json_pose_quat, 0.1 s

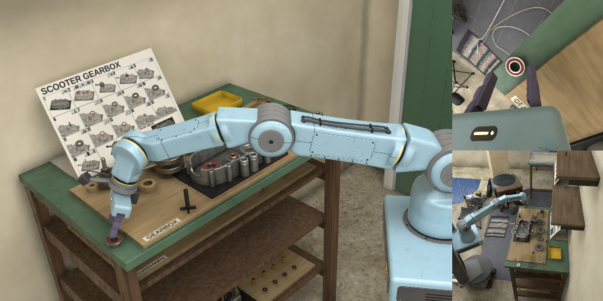R 845 131 56, 38 18 -91, 41 -91 0, 55. Camera 289 1115 847, 21 -84 -50, -98 -20 -8
{"arm": {"position": [0.845, 0.131, 0.056], "rotation": [0.047, -0.955, -0.207, -0.209], "gripper": 0.055}}

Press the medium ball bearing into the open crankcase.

{"arm": {"position": [0.845, 0.134, 0.035]}}
